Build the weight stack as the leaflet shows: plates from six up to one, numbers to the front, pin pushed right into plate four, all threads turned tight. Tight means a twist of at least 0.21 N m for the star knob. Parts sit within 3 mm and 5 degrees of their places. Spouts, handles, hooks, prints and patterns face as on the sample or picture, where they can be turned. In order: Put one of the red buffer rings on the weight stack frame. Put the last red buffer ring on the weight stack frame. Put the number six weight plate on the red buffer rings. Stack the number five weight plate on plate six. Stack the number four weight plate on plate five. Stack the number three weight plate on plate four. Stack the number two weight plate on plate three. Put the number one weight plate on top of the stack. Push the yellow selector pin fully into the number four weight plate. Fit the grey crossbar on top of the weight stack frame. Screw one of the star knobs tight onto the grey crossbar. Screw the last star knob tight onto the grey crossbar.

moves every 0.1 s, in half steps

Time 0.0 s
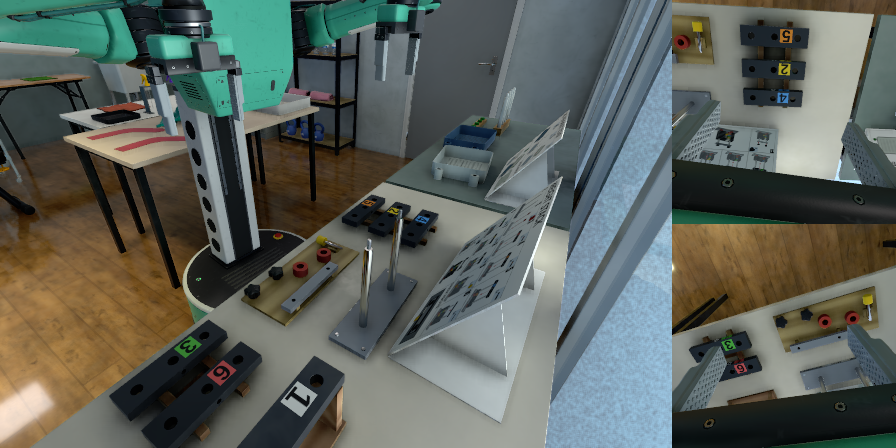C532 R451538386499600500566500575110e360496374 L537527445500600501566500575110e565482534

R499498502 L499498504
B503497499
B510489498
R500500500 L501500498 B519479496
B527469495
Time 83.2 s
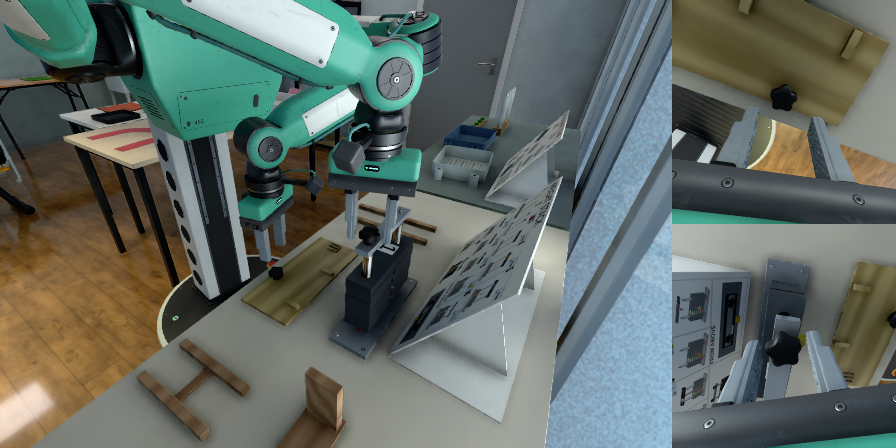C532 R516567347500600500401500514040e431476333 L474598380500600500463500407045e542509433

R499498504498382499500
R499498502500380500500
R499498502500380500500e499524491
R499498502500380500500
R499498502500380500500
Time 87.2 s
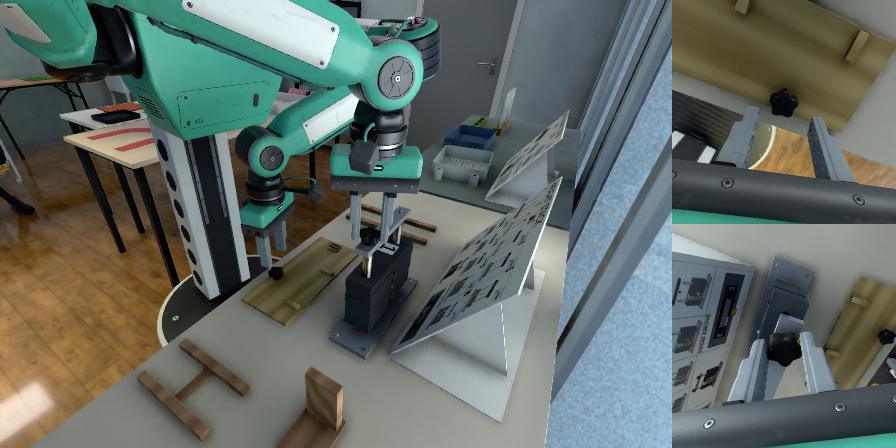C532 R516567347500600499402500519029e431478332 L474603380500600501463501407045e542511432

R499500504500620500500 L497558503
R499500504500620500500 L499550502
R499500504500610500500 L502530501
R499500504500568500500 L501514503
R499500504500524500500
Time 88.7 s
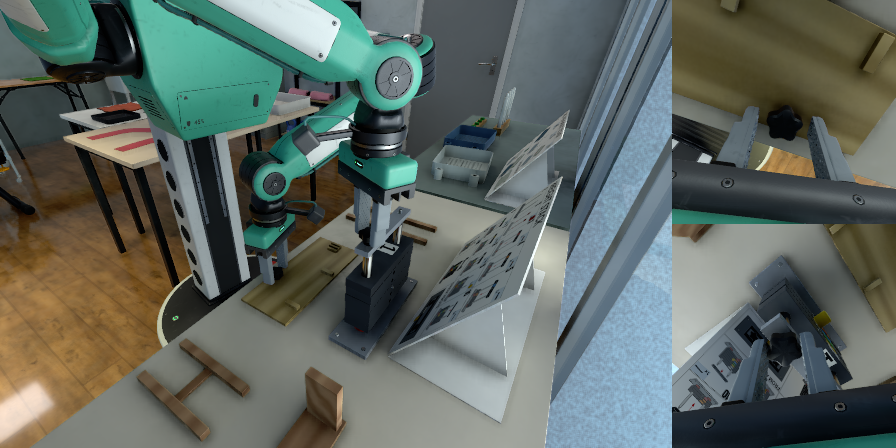C532 R516567347500600499448500585029e433472336 L474612380500600500463500407045e540518432

R499500502500400500500
R499500502500380500500e497530486
R501496503500378500500
R501496503500380500500
R499498502500380500500
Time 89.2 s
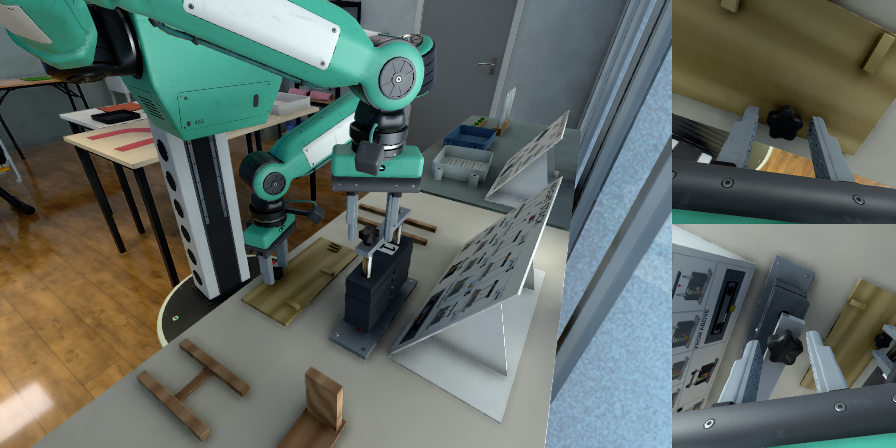C532 R517568347499600500400499492040e431479332 L474612380500600500463500407045e540518432

R497498501500382500500
R499498502501382498500e497524490
R499498502501382498500
R499498502498380499500
R499498502498380499500e501518496
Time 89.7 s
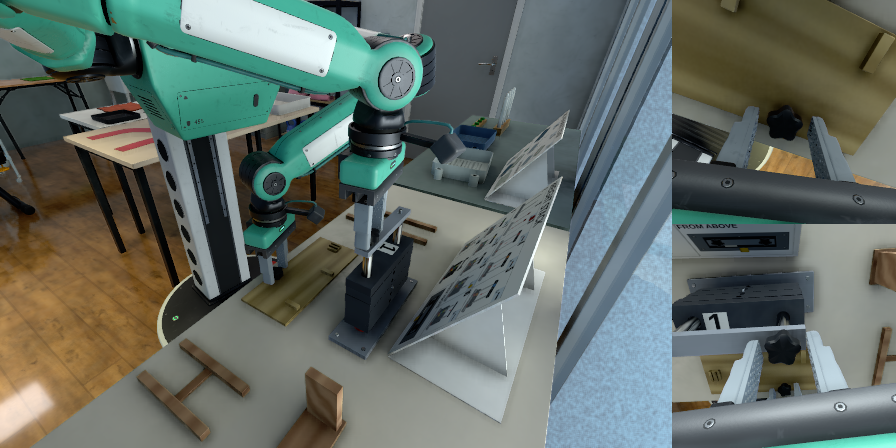C532 R516568347500600499465499406040e429485329 L474612380500600500463500407045e540518432

R501498503500382500500
R501496503500382500500
R499498502500382500500
R499500504500382500500e500518496
R499498502500380500500
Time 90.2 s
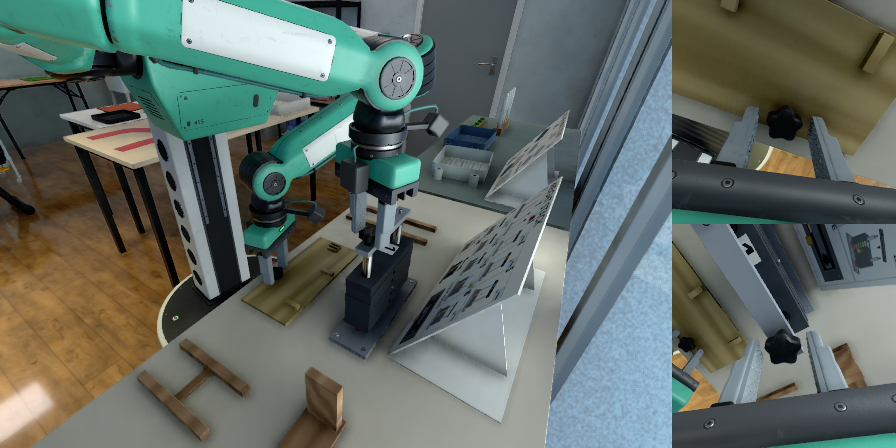C532 R516568347500600500568500427040e428489327 L474612380500600500463500407045e541518432

R499498502500380500500
R499498502500380500500
R499498502500380500500e503512499
R499498504500380500500
R499498504498380499500
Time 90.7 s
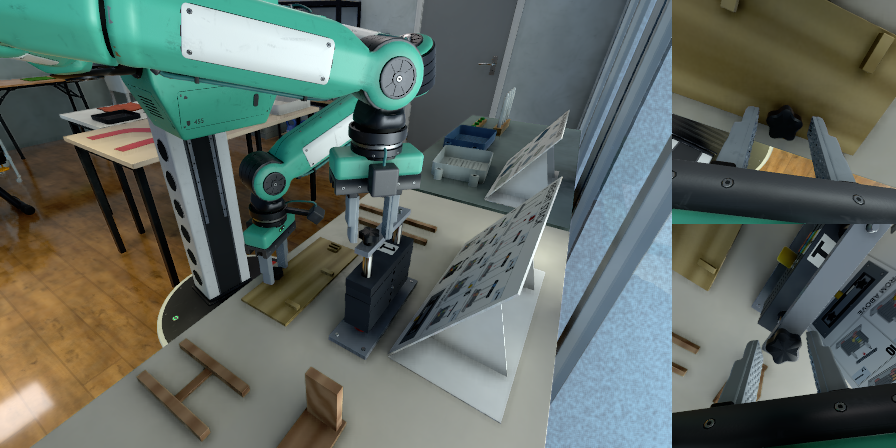C532 R516567347500600500595500530040e428493326 L474612380500600500463500407045e540518432

R499500502498380499500
R501498503500380500500e506514500
R499498502500398500480
R499498502500482500500
R497498501499570502500
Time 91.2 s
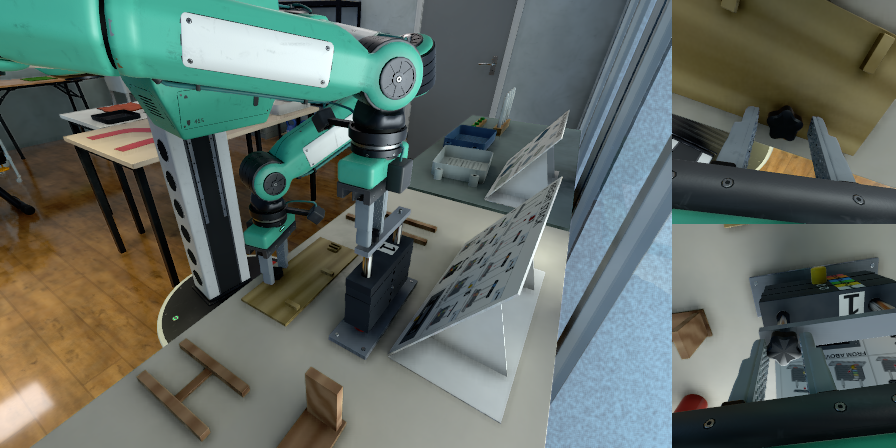C532 R517568347500600500554500584028e427496326 L474612380500600500463500407045e540518432

R497498501499610502500e509490505
R499498502500620500500
R499498502499620502500
R499498502499620502500e508486507
R499498502500618500500
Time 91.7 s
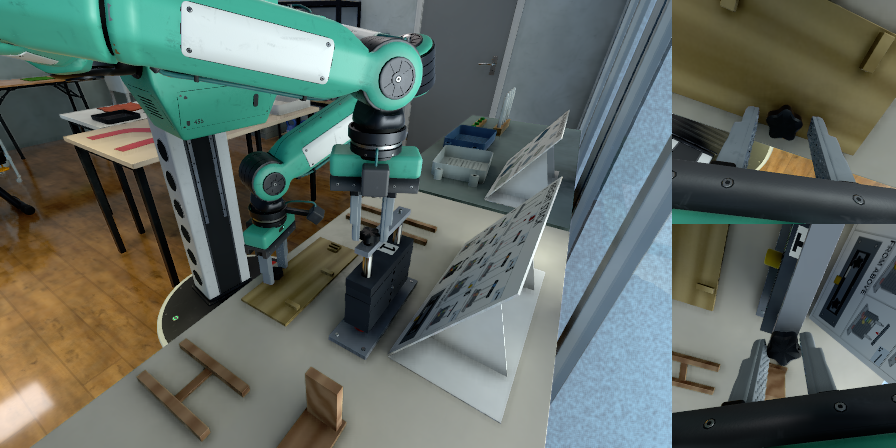C532 R516568347500600499598500481028e428492326 L474612380500600500463500407045e540518432

R499498502500618500500
R499498502500620500500
R499498502500620500500e508484507
R499498502502620501500
R499498502502620501500
